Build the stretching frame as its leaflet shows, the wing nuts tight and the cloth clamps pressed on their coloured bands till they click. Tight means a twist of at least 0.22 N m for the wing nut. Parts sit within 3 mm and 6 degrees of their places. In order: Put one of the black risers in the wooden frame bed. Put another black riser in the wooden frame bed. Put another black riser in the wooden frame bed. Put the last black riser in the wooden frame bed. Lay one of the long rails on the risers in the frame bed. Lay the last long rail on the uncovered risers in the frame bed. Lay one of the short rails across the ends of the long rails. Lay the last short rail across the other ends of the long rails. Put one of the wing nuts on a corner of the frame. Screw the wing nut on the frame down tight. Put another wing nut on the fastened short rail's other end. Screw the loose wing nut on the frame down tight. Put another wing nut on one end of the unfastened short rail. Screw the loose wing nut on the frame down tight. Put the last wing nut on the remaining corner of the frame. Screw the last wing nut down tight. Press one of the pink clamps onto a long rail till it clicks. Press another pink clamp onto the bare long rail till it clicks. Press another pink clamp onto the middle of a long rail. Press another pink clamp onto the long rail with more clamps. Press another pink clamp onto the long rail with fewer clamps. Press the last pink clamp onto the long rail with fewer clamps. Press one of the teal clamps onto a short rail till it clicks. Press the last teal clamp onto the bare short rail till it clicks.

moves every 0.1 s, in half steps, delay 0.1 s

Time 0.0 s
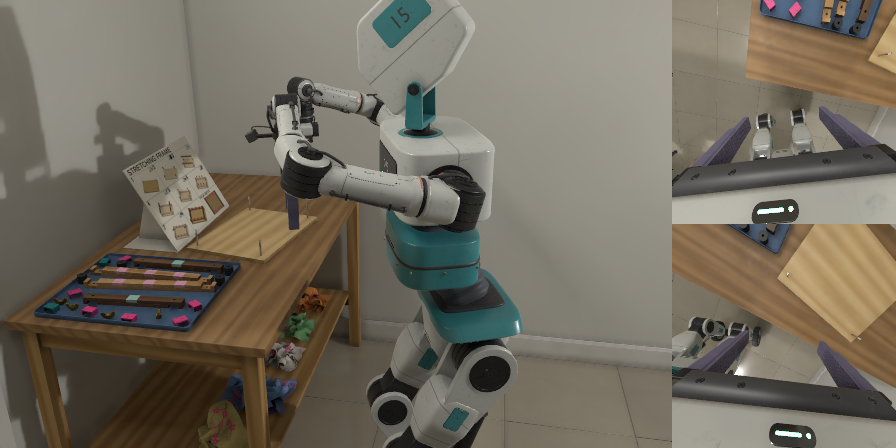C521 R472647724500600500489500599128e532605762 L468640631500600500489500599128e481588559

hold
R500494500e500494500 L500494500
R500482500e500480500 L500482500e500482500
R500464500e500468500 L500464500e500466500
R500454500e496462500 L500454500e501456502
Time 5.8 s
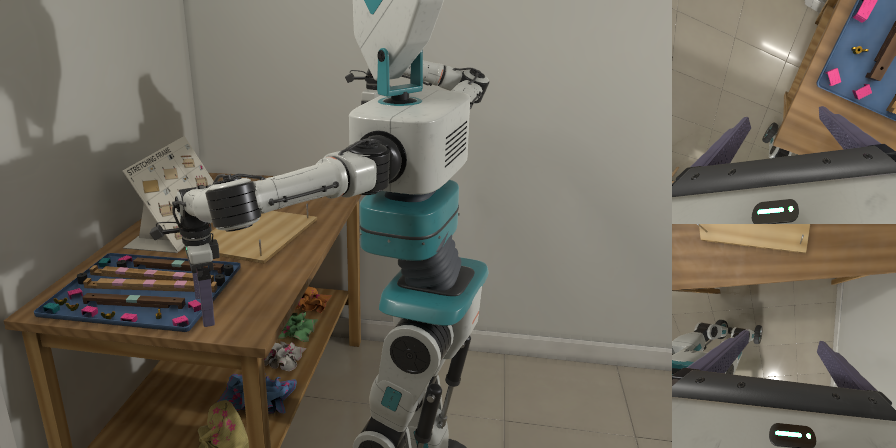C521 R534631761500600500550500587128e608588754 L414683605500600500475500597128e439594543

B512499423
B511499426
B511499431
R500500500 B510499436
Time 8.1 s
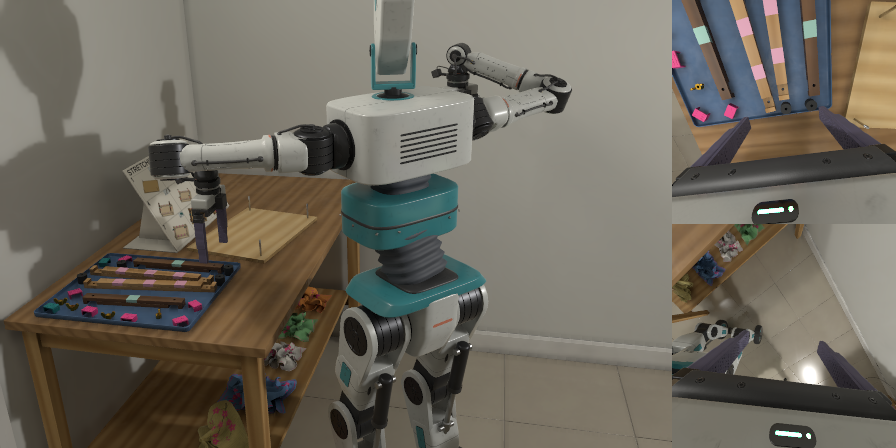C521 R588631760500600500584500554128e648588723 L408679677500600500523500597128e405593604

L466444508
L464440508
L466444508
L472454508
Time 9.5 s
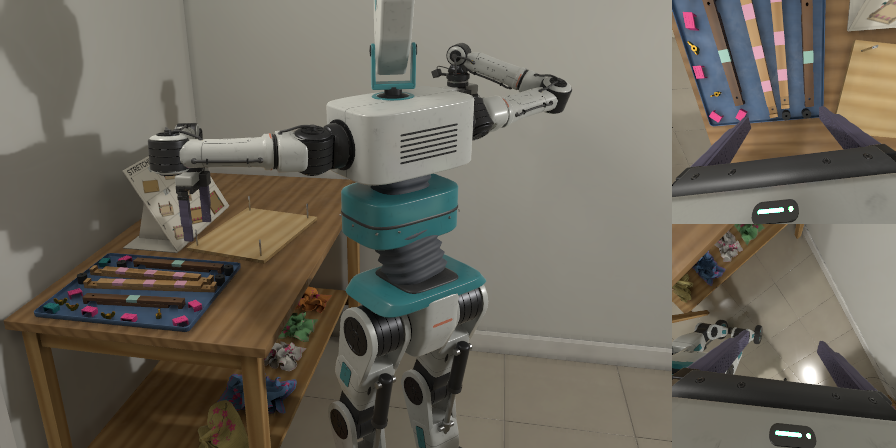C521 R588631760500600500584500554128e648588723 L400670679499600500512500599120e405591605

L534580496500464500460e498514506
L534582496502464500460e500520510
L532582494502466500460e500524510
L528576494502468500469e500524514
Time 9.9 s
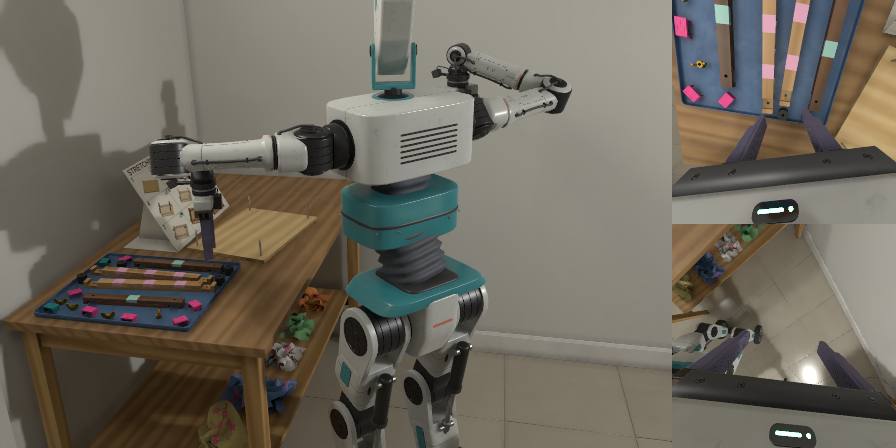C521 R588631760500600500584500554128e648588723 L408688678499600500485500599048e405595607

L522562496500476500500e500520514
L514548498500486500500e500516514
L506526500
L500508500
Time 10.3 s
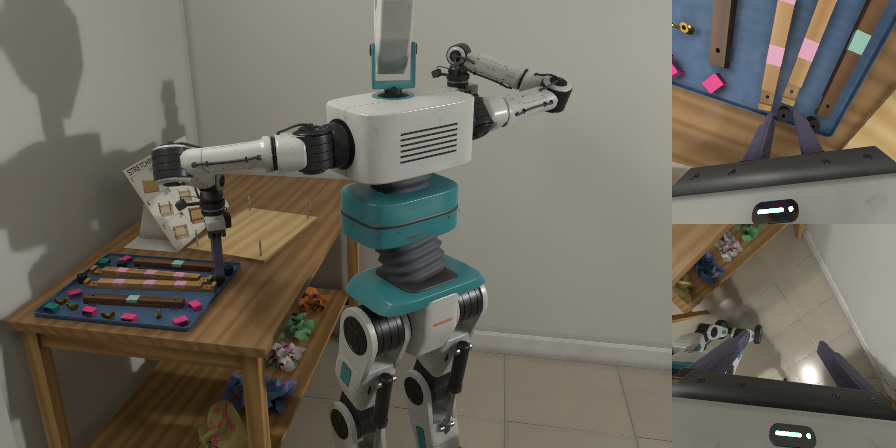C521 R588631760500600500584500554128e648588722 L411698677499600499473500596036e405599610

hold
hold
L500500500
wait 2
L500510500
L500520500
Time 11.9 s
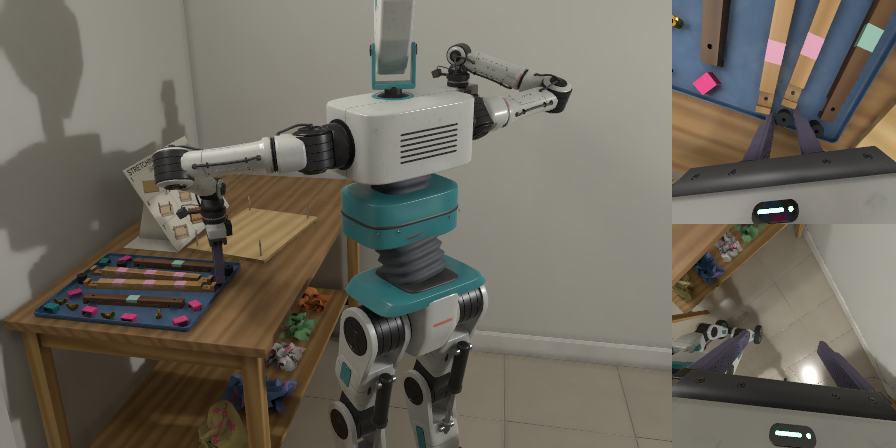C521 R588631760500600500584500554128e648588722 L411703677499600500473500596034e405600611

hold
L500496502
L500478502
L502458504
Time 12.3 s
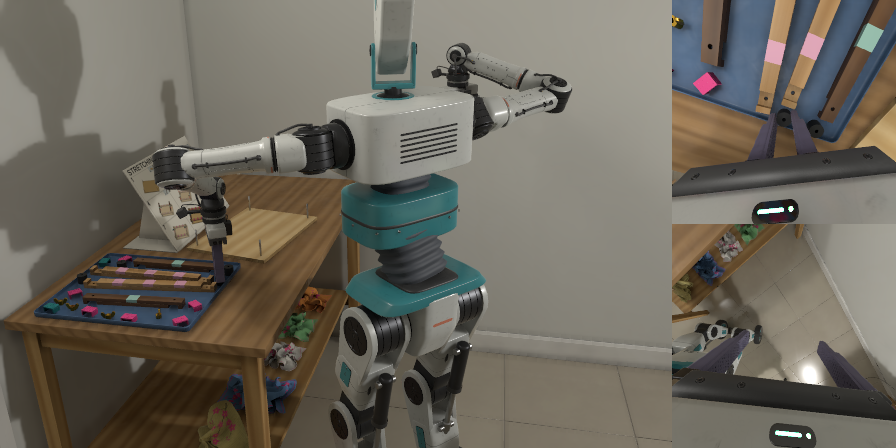C521 R588631760500600500584500554128e648588722 L411702677499600500473500596026e405600611

L512442518500508500500
L522438538500518500500
L533448558500528500500e498478550
L541462572498536500500
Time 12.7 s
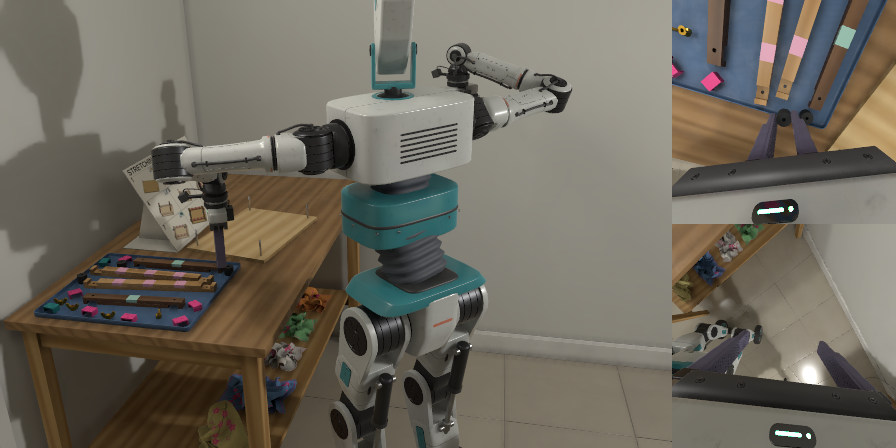C521 R588631760500600500584500554128e648588723 L414690683499600500482500598026e405596615

L543470576498538500500
L543470576500538500500
L543470576502538500500
L543470576502536498500
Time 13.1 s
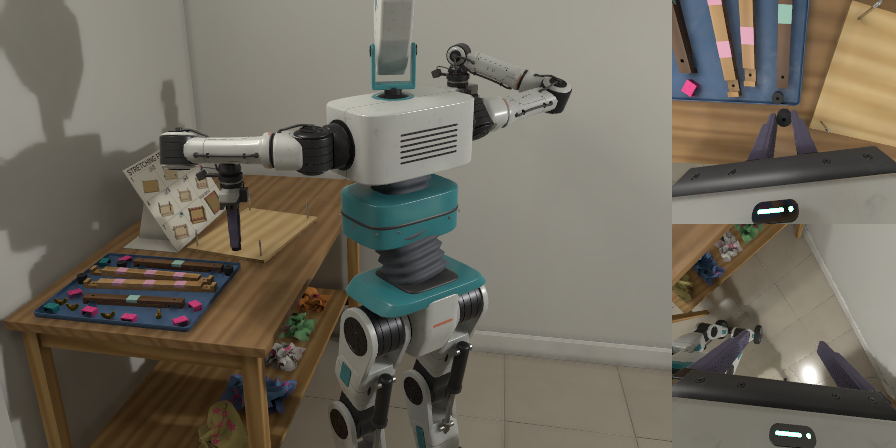C521 R588631760500600500584500554128e648589723 L424683700499600500511501599026e407594632

L541474574500534500500
L537476566500532500500e523490566
L530482552502526500500e521490554
L520486538502518500500
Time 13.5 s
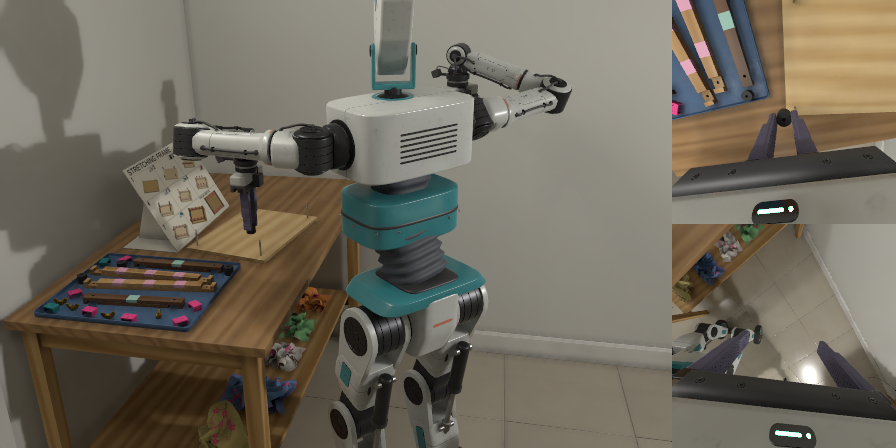C521 R588631760500600500584500554128e648588723 L432677715500600499535501594026e411592646

L510494518502510500500
L504498506
L500500500500500500500
hold
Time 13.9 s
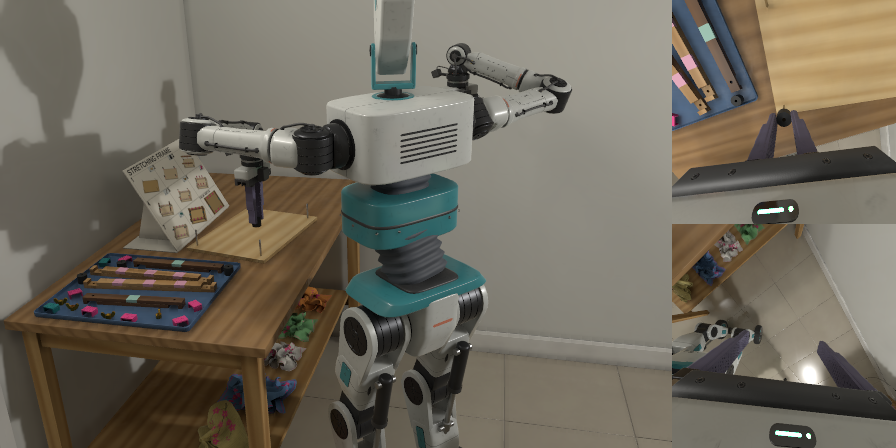C521 R588631760500600500584500554128e648588723 L434676719499600500541500591026e412592649

hold
hold
hold
L504520498
L508542494
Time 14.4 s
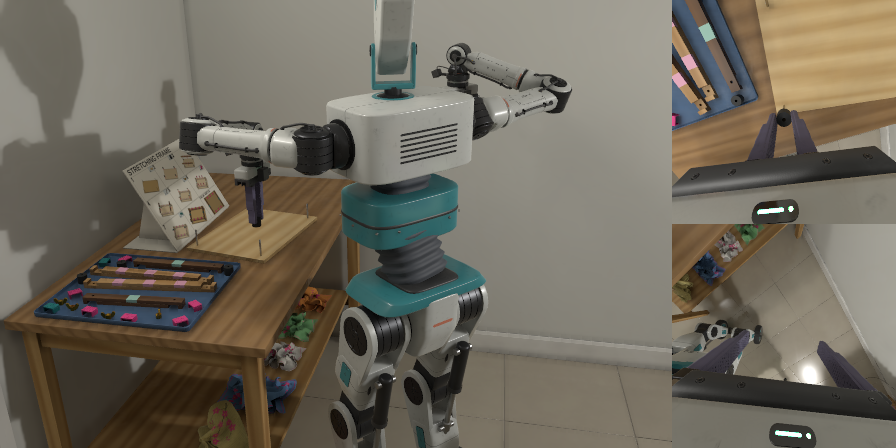C521 R588631760500600500584500554128e648588723 L435677718500600500541500591026e412593649

L506548494
L504544498
L502536500
L502526500
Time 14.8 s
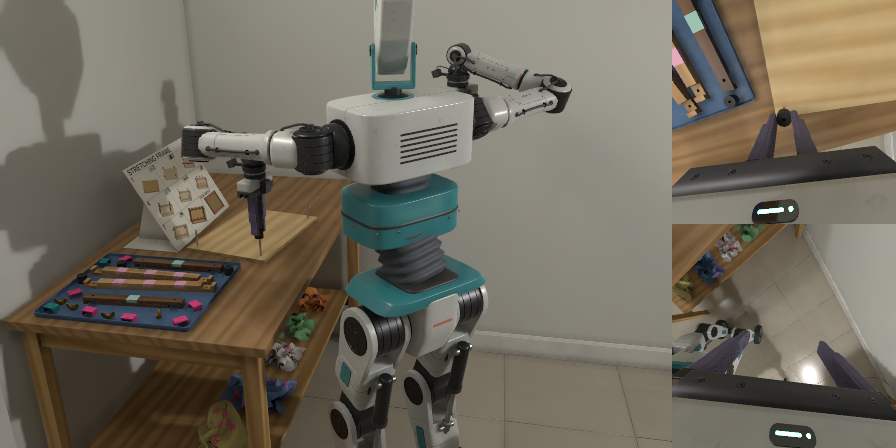C521 R588631760500600500584500554128e648588723 L436687718499600500541500591026e413598650

L500512500
hold
hold
L500500500
L500504500
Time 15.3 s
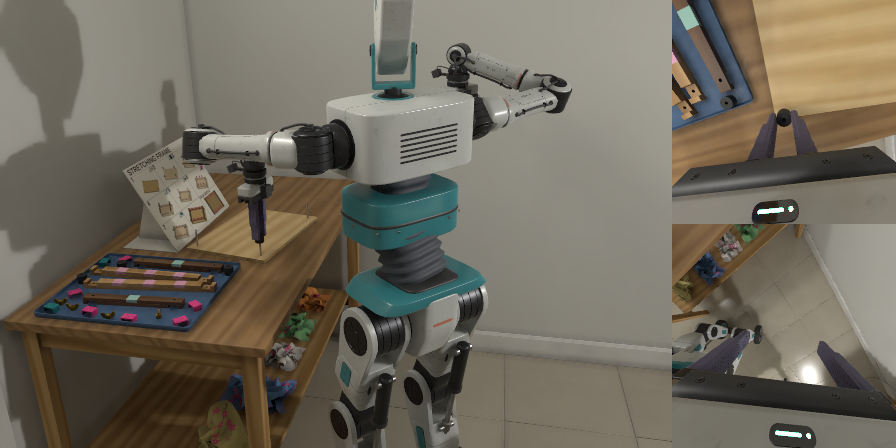C521 R588631760500600500584500554128e648588723 L436689718499600500541500591026e413598650

L500516500
L500528500
L500538500e506512510
L500542500
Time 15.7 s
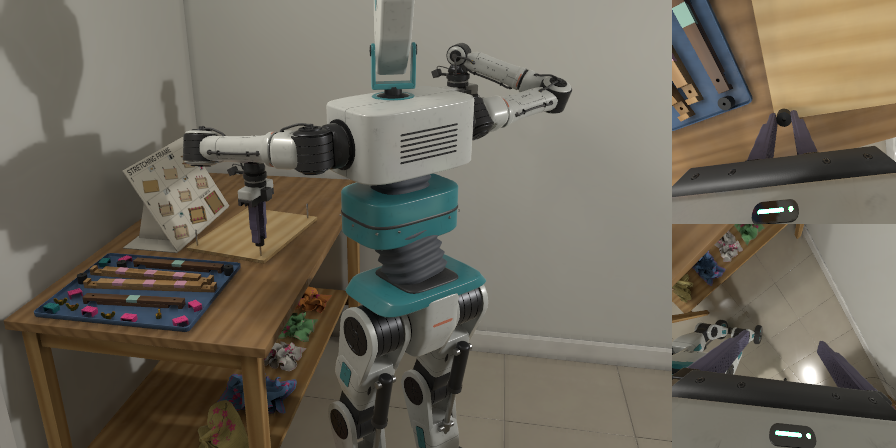C521 R588631760500600500584500554128e648588723 L436693718500600500541500591026e414601651

L500538500
L500530500
L500516500
hold
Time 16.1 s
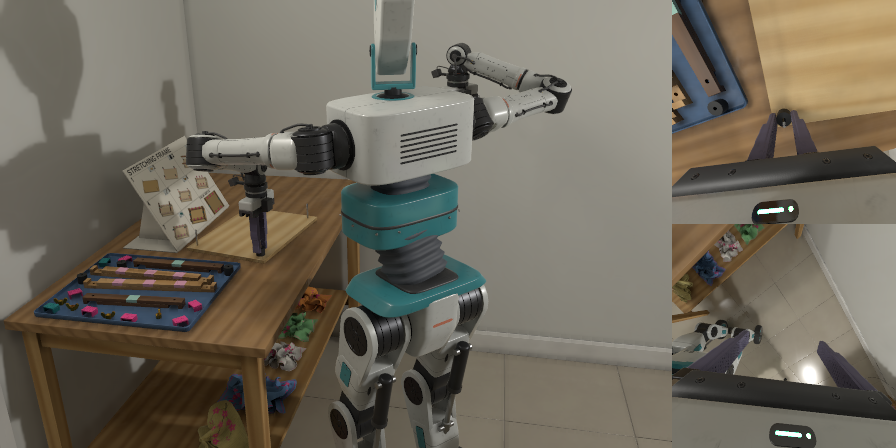C521 R588631760500600500584500554128e648589723 L436700718499600500541500591026e415604652

hold
L498504500500500500515
L498504500500500500514
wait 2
L500502500
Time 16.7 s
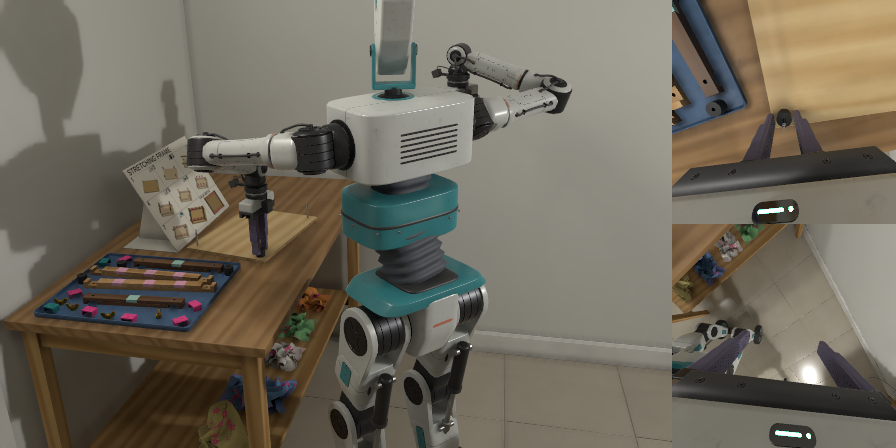C521 R588631760500600500584500554128e648589723 L435701718499600500541500591041e415604652

hold
L500486500
L500468500
L498446498
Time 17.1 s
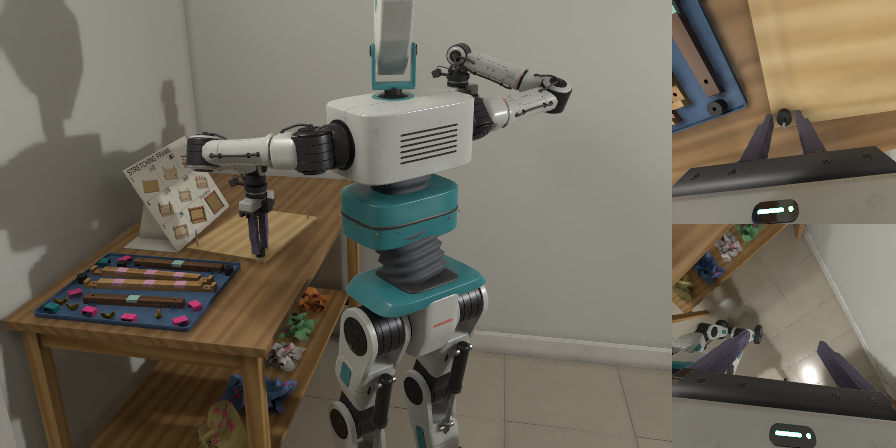C521 R588631760500600500584500554128e648589723 L435698718499600500541500591040e414603651

L496428494500498500500
L480432476500494500500
L456460448498490500500e473472440
L439492427498486498500e471484424
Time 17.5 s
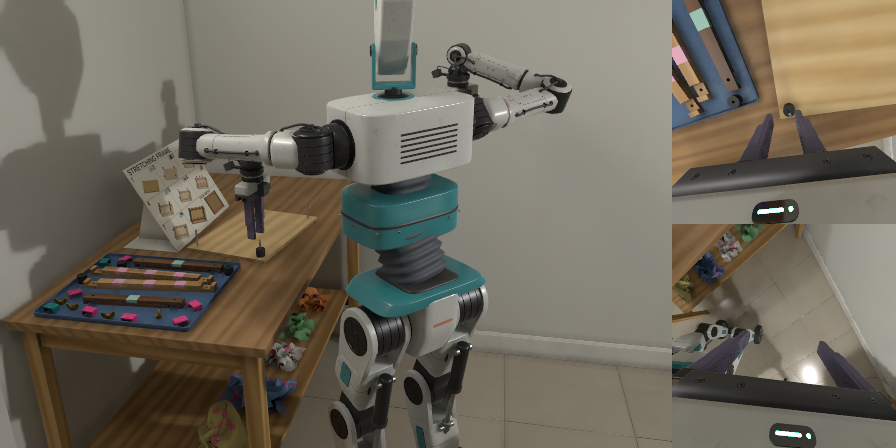C521 R588631760500600500584500554128e648588723 L431685712499600500537500593040e410596643

L435516423500484498500e475498420
L441534429500486500500
L451548440498488500500
L464552454498492500500
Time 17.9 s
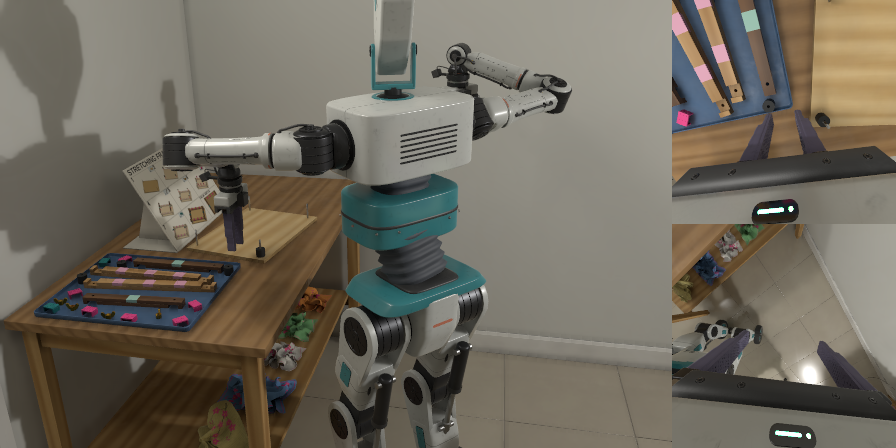C521 R588631760500600500584500554128e648589723 L418691697500600500527500596040e406597627

L476546474500494500500
L488532488
hold
hold
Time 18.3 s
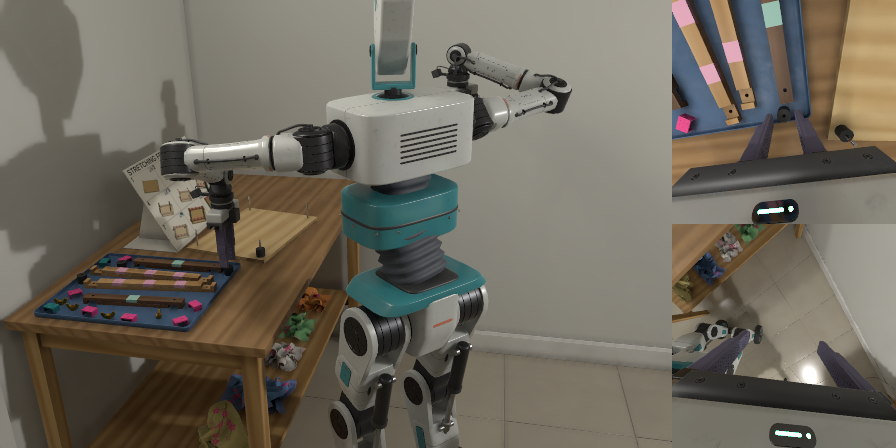C521 R588631760500600500584500554128e648589723 L415698693500600500525500597040e406600625

L500500500
L500500500
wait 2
L500514500
L502528502
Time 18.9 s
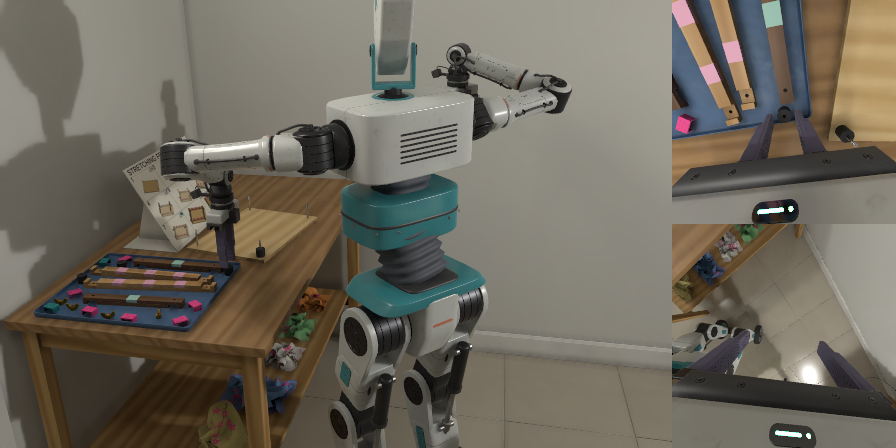C521 R588631760500600500584500554128e648589723 L415698693500600500525500597040e406601625

L502532500
L500524500
L500512500
hold
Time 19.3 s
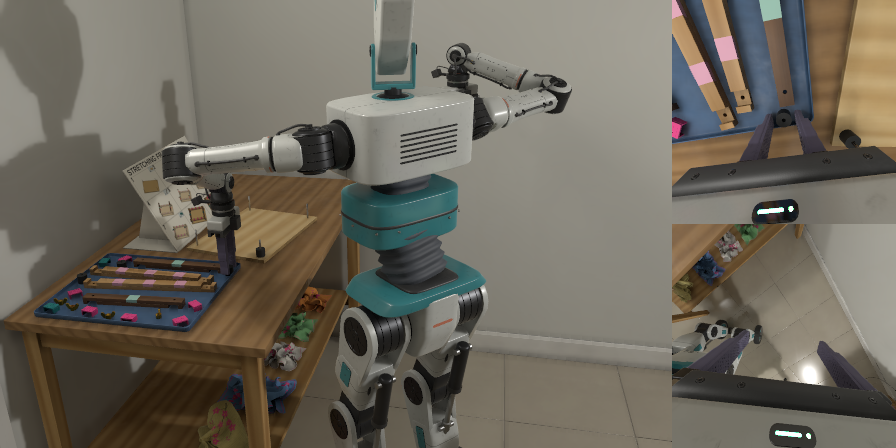C521 R588631760500600500584500554128e648589723 L415704693500600500525500597040e406603626

hold
L500500500500500502460
hold
hold
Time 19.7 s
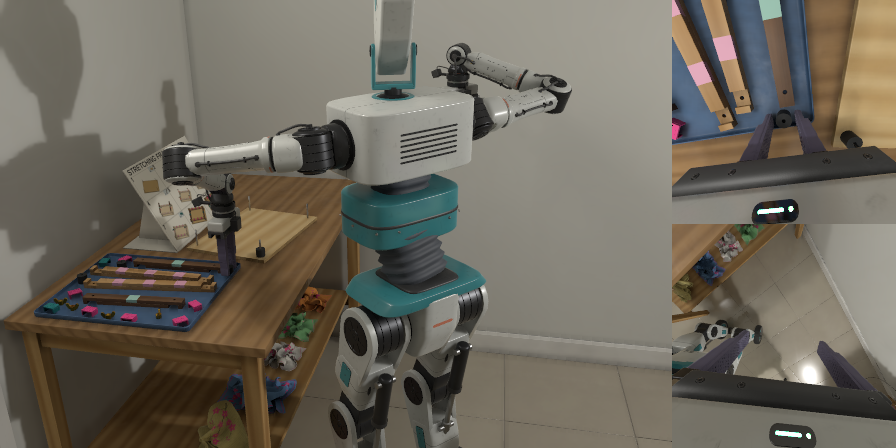C521 R588631760500600500584500554128e648589723 L415704693499600500525500597040e406603627

hold
hold
hold
L500498500
L500480500
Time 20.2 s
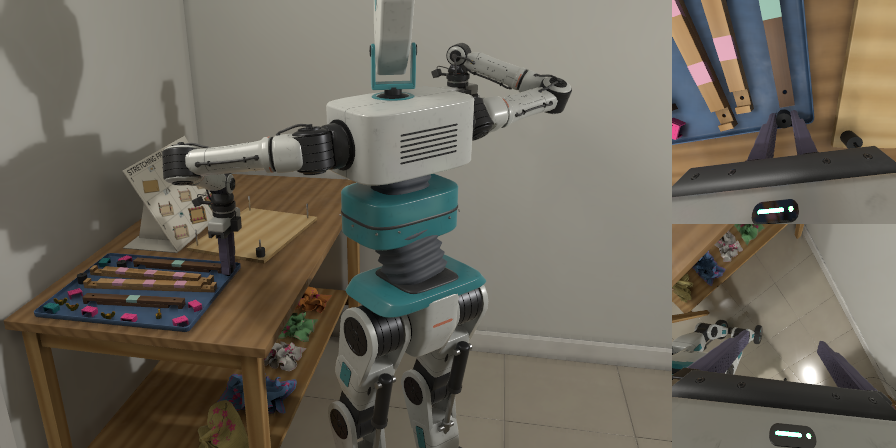C521 R588631760500600500584500554128e648589723 L415704693499600500525500597027e406603627

L500458502e496474492
L504438510500508498500
L506426520498516498500
L510430532498526500500
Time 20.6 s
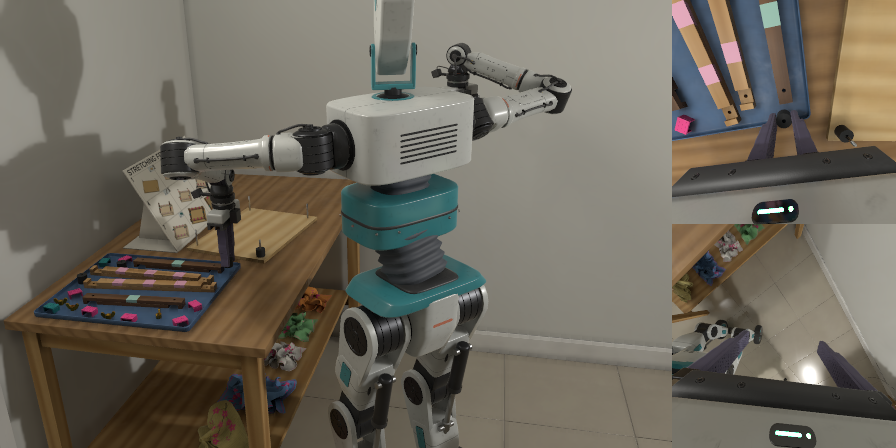C521 R588631760500600500584500554128e648589723 L415694695500600500529500596027e405597626

L514442542500532500500
L514452544500532500500
L512456540500530500500
L510466530500524500500
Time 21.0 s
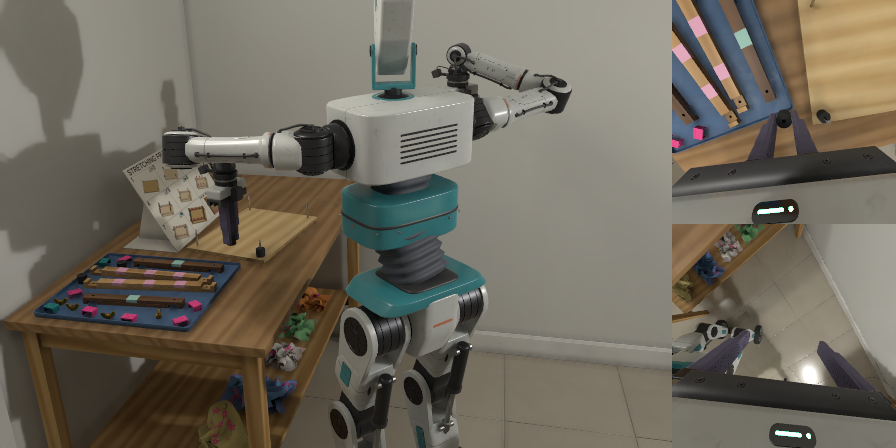C521 R588631760500600500584500554128e648589723 L418682703500600500549500587027e407594632

L508476522500518500500
L504486512
hold
L500500500500500500500
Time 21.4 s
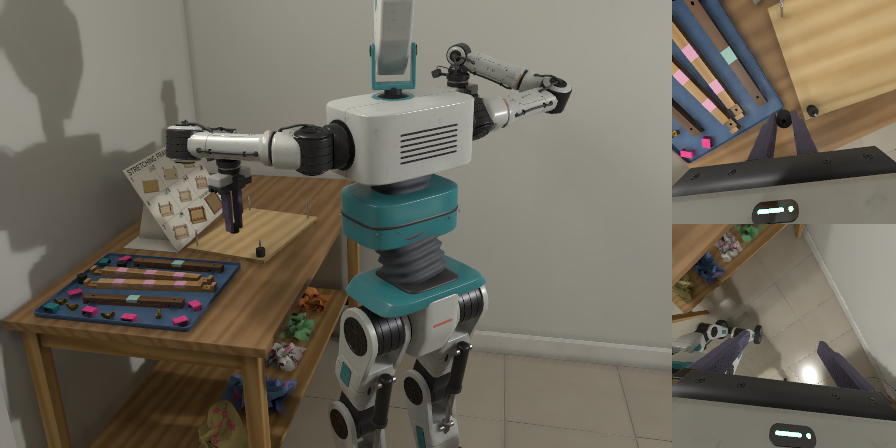C521 R588631760500600500584500554128e648589723 L419677707500600500559500581027e407593635

hold
L500502500
B503500493
B508500481
B515500466
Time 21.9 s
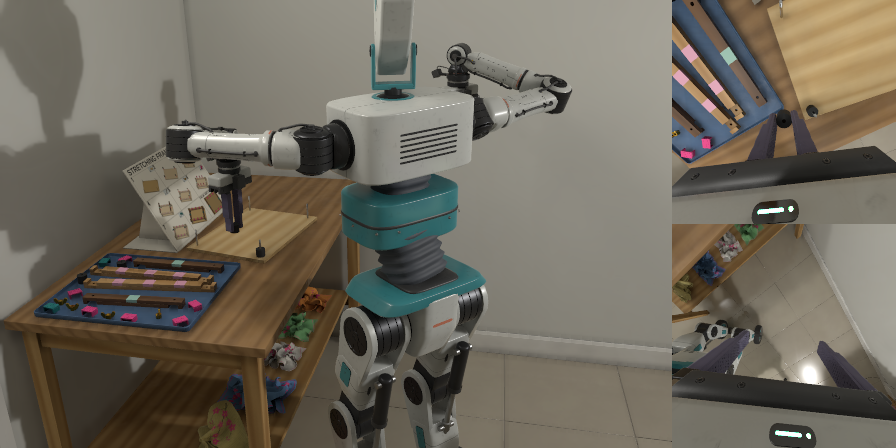C521 R589631760500600500585500553128e650589721 L420677709500600500560500580027e406593639

R502502502 B520499454
L500500502 B524498444
L502500502 B528498436
R502500500 B531498429
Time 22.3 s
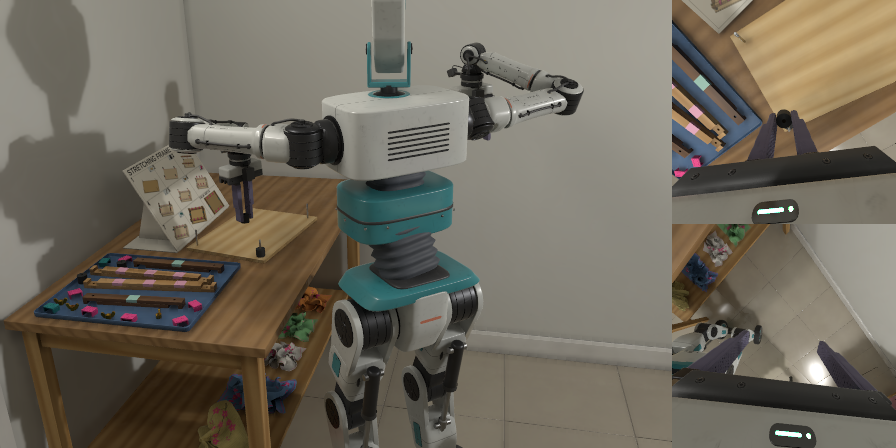C521 R603631759500600500592500539128e657588711 L428677734500600500571500571027e404593670

B532498426
L500500502 B531498427
R501500498 B530498430
B528498434
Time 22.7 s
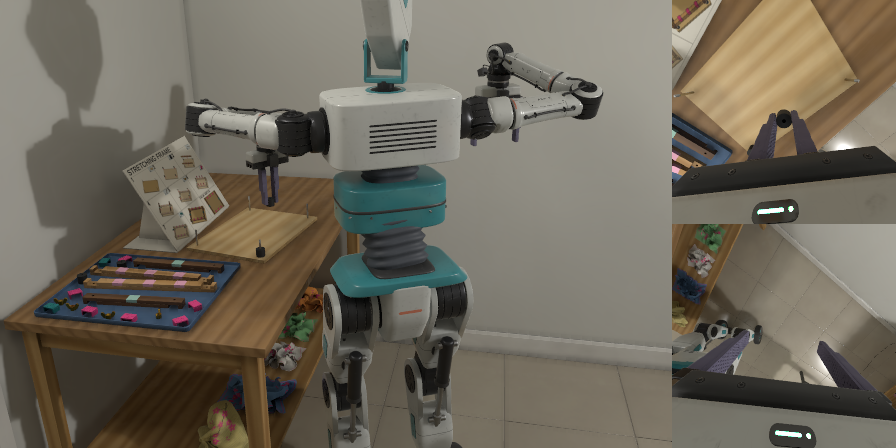C521 R622631755500600500598500518128e665588695 L446677769500600500585500553027e409593712

B525499442
R500500500 B520499452
B515499464
L498498497 B509500477
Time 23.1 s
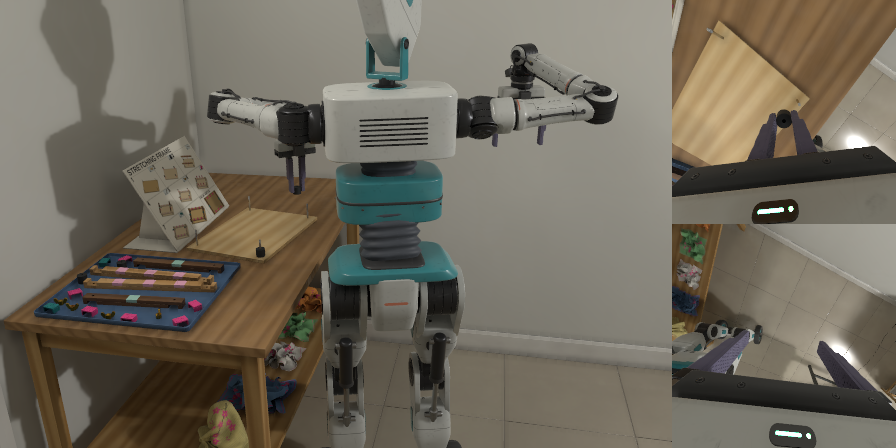C521 R636631748500600500600500502128e668588683 L465677792500600500592501538027e417593739

R498500501
L496500498
hold
hold
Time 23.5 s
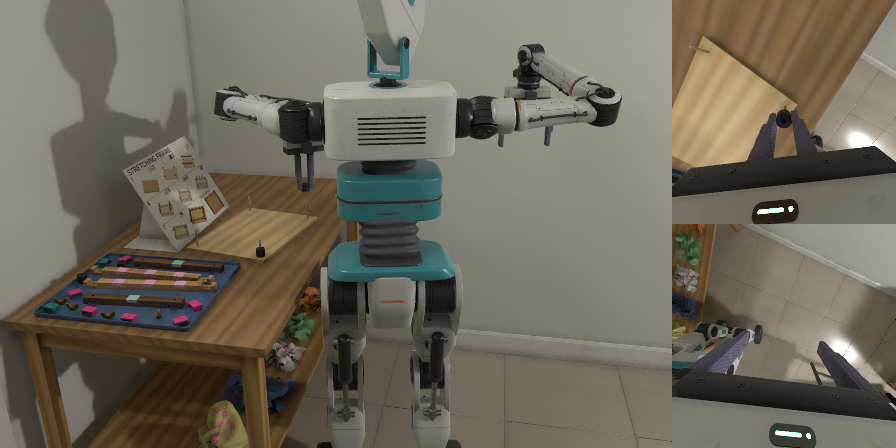C521 R638631747500600500600500499128e668588683 L467677795500600500593500536027e418593741

hold
hold
hold
hold
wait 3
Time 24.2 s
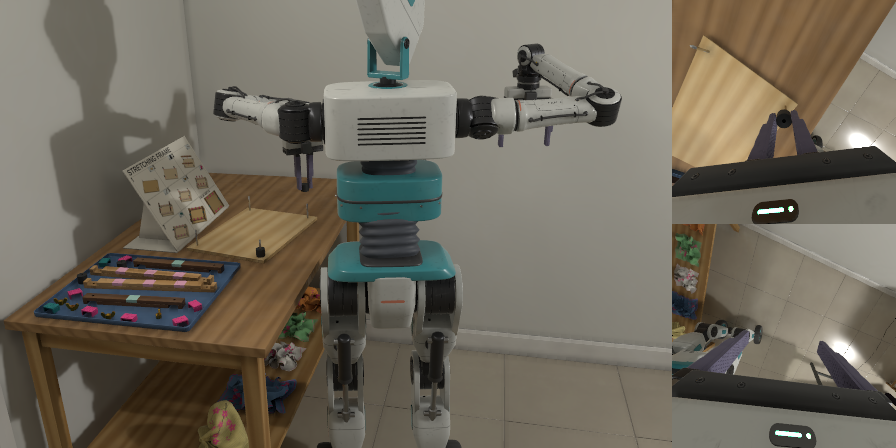C521 R638631747500600500600500499128e668588683 L467677795500600500593500536027e418593741

hold
L506520494
L510540489
L508548490
L505544497
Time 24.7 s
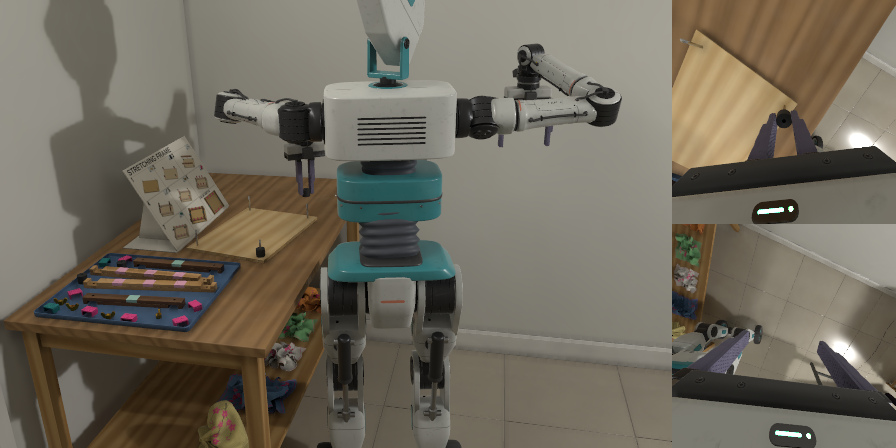C521 R638631747500600500600500499128e668589683 L469684793500600500593500536027e419596742

L502536499
L500526500
L498514501
hold
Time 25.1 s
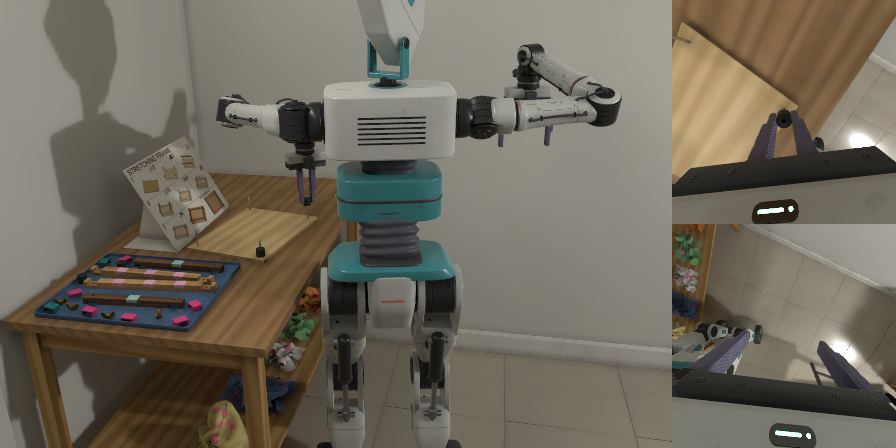C521 R638631747500600500600500499128e668588683 L469690793500600500593500536027e419599742

L500500500
hold
L500502500
L500514500
L500530500
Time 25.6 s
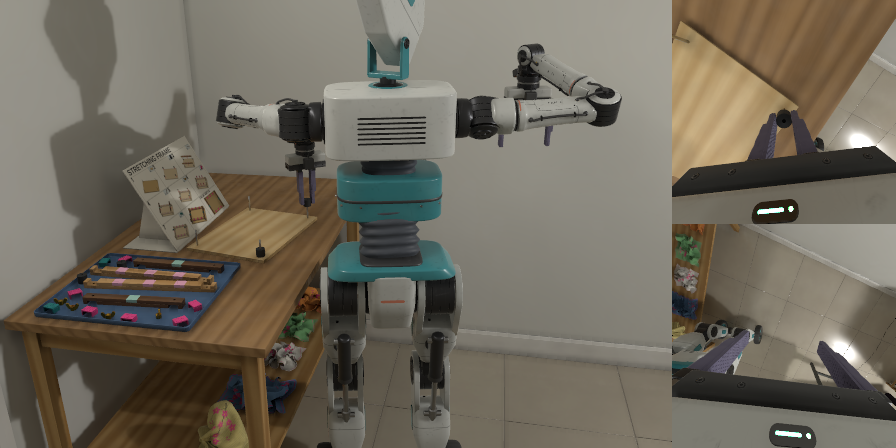C521 R638631747500600500600500499128e668588683 L469691793500600500593500536027e420599742

L500540500
L500542500e508512505
L500538500
L500530500
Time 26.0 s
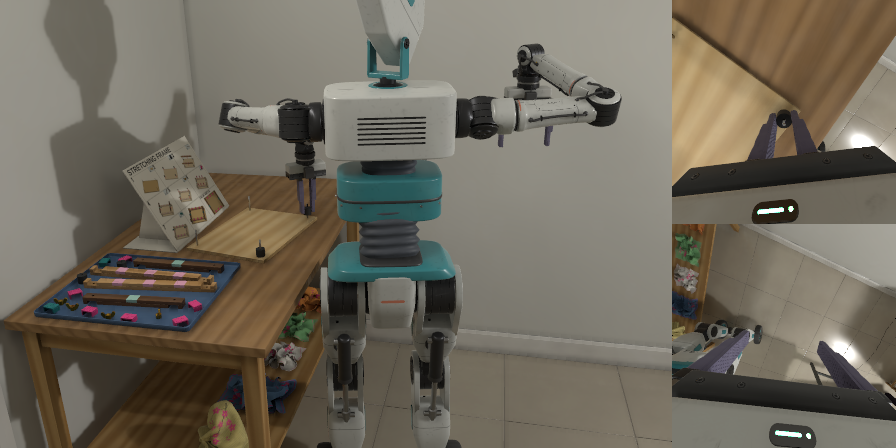C521 R638631747500600500600500499128e668589683 L469700793500600500593500536027e421603744

L500516500
L500504500
hold
hold
L500502500500500500518
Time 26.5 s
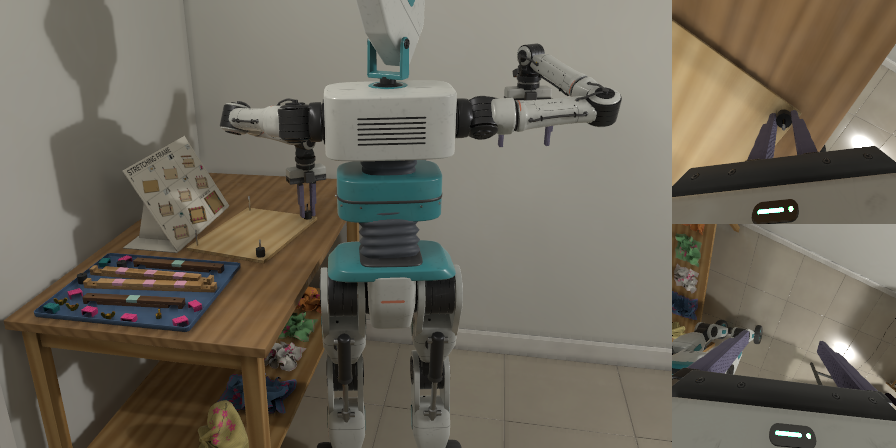C521 R638631747500600500600500499128e668589683 L469702793500600500593500536027e422604744

hold
hold
hold
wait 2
L500488500503500501500
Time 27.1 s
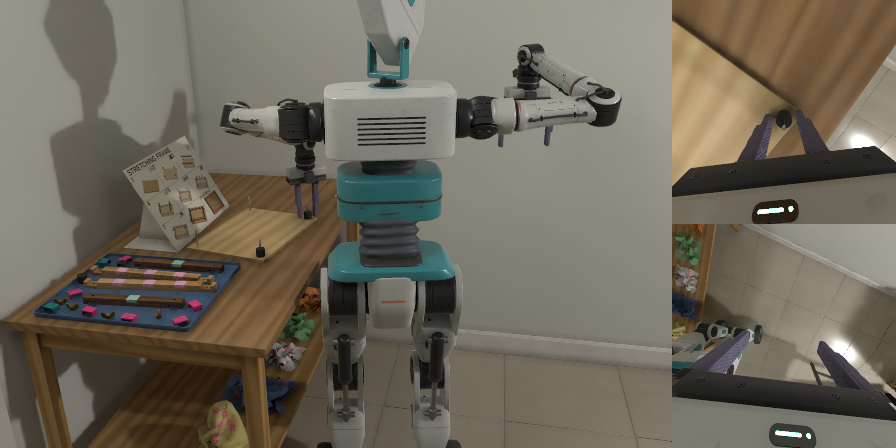C521 R638631747500600500600500499128e668589683 L469702793500600500593500536045e422604744

L500466500509500504500
L498442501512500504500
L497422499513500506500
L479428485513494506500
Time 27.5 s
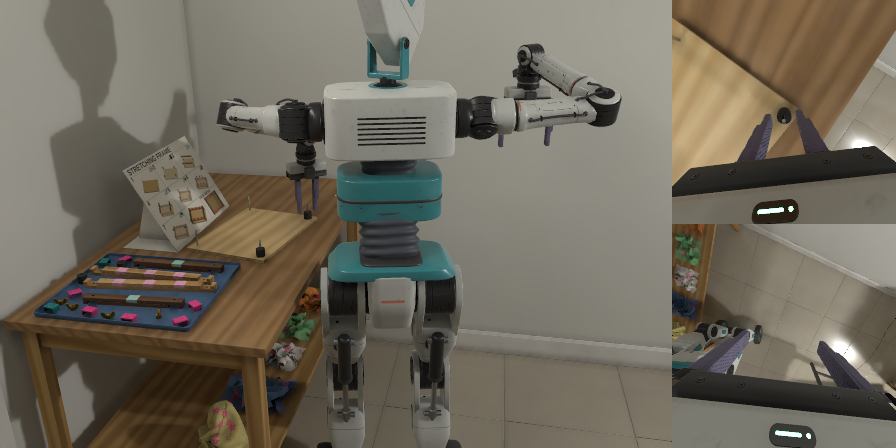C521 R638631747500600500600500499128e668589683 L469693793497600507593500536045e418598741

L449456464513488506500e449472450
L424482449512484507500
L416494442510484505500
L416500442510484505500
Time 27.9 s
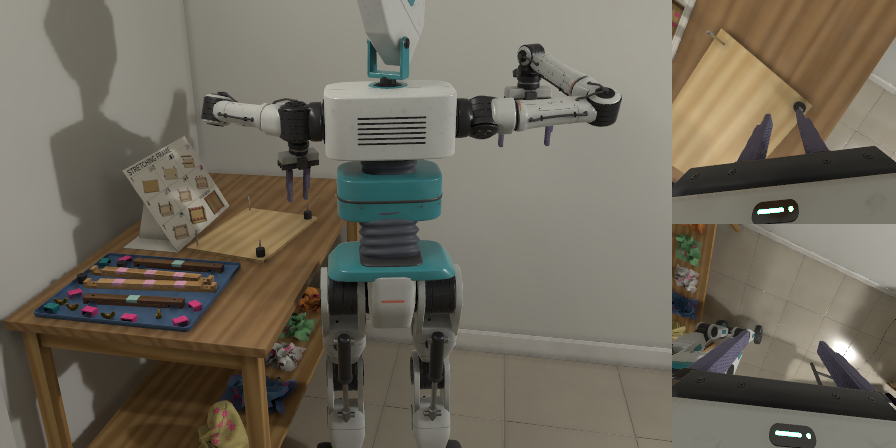C521 R638631747500600500600500499128e668588683 L457684785492598517590500544045e405595726

L416502442508482505500
L417502441502482503500
L416500442499482503500
L416500442498482501500
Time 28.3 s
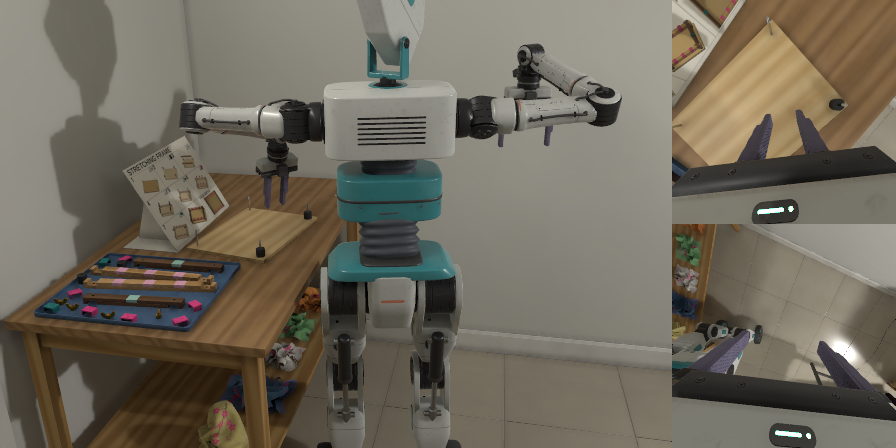C521 R638631747500600500600500499128e668588683 L438685772487597520583500555045e395595706

L416500442500482500500
L416500442500482500500
L416500442498482501500
L416500442498482501500
